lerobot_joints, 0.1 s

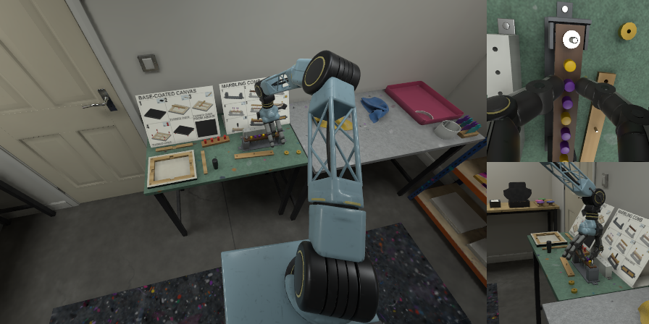R joints 17 65 26 72 -41 60 -164, 854 -87 95, -11 -18 -98, -99 -9 13, 11, tips 0 -16 176, 30 109 168, 0 18 178, -30 110 169. Torso joints 607. Camera 14 193 954, 60 -8 -80, -14 -99 0
{"j1.pos": 17.1, "j2.pos": 64.8, "j3.pos": 26.4, "j4.pos": 71.5, "j5.pos": -40.9, "j6.pos": 60.1, "j7.pos": -164.2, "grip.pos": 7, "thumb_x.pos": 0.0, "thumb_y.pos": -16.2, "thumb_z.pos": 175.6, "index_x.pos": 30.3, "index_y.pos": 109.3, "index_z.pos": 168.3, "middle_x.pos": 0.0, "middle_y.pos": 18.1, "middle_z.pos": 178.5, "ring_x.pos": -30.3, "ring_y.pos": 109.7, "ring_z.pos": 168.7, "t1.pos": 607.1}

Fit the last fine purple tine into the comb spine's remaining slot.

{"j1.pos": 17.1, "j2.pos": 64.9, "j3.pos": 26.4, "j4.pos": 71.4, "j5.pos": -40.9, "j6.pos": 60.2, "j7.pos": -164.3, "grip.pos": 11, "thumb_x.pos": 0.0, "thumb_y.pos": -21.2, "thumb_z.pos": 175.6, "index_x.pos": 30.3, "index_y.pos": 109.9, "index_z.pos": 167.8, "middle_x.pos": 0.0, "middle_y.pos": 21.1, "middle_z.pos": 177.5, "ring_x.pos": -30.3, "ring_y.pos": 109.6, "ring_z.pos": 168.8, "t1.pos": 607.0}
